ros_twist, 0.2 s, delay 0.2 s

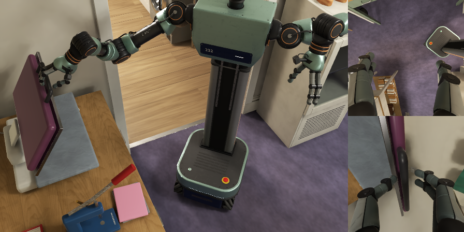R 557 -607 417, 37 -62 -69, 50 -50 71, 37, tips 0 -28 145, 12 26 147, -12 27 147. L 329 323 487, 25 -6 -97, -82 -54 -18, 126, tips 0 75 145, 12 -74 147, -12 -74 147. Camera 1323 197 1301, -64 -23 -73, -35 94 1

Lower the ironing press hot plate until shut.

right_twist: {linear: {x: 0.000, y: 0.000, z: 0.000}, angular: {x: 0.00, y: 0.00, z: 0.00}}
right_gripper: {position: 0.038}
right_thumb: {thumb_x: 0.000, thumb_y: 0.000, thumb_z: 0.000}
right_index: {index_x: 0.000, index_y: 0.000, index_z: 0.000}
right_middle: {middle_x: 0.000, middle_y: 0.000, middle_z: 0.000}
left_twist: {linear: {x: -0.002, y: -0.001, z: 0.001}, angular: {x: 0.00, y: 0.00, z: 0.00}}
left_gripper: {position: 0.126}
left_thumb: {thumb_x: 0.000, thumb_y: 0.000, thumb_z: 0.000}
left_index: {index_x: 0.000, index_y: 0.000, index_z: 0.000}
left_middle: {middle_x: 0.000, middle_y: 0.000, middle_z: 0.000}
